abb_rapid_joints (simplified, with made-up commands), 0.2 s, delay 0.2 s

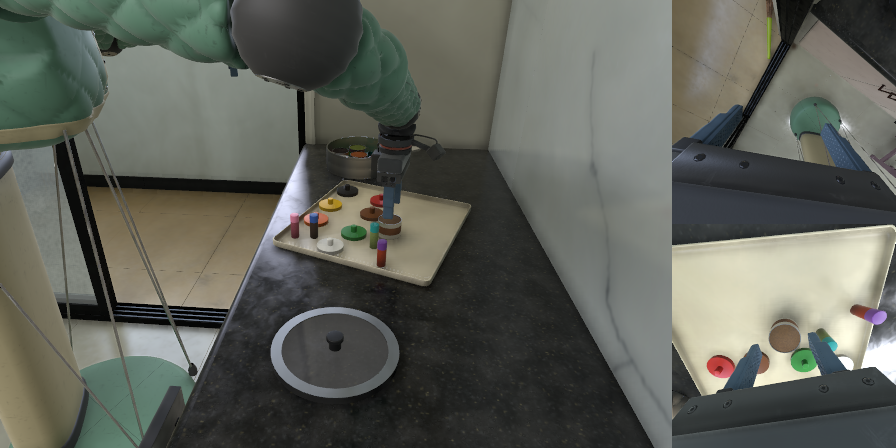R joints 83 46 -108 105 -102 69 -87, 728 -221 74, 1 0 -100, -52 -85 0, 65. L joints -11 65 12 139 73 -108 41, 456 451 242, 0 0 -100, 0 -100 0, 110. Torso joints 801. Base. Camera 392 -1066 515, 22 85 -47, 97 -24 0
T_ROB_R: MoveAbsJ [83.1,46.5,-108.1,104.8,-101.6,68.7,-87.3], v10, fine, tool0;
T_ROB_R: g_MoveTo 65.4;
T_ROB_L: MoveAbsJ [-10.8,64.9,12.2,138.6,73.2,-108.2,40.8], v10, fine, tool0;
T_ROB_L: g_MoveTo 110.0;
Set_torso [801.4];
Set_base [0.0,0.0,0.0];

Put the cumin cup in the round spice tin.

T_ROB_R: MoveAbsJ [82.3,46.2,-108.3,104.2,-102.3,68.1,-87.4], v20, fine, tool0;
T_ROB_L: MoveAbsJ [-10.8,65.0,12.2,138.7,73.2,-108.2,41.0], v10, fine, tool0;
Set_base [0.0,0.1,0.0];
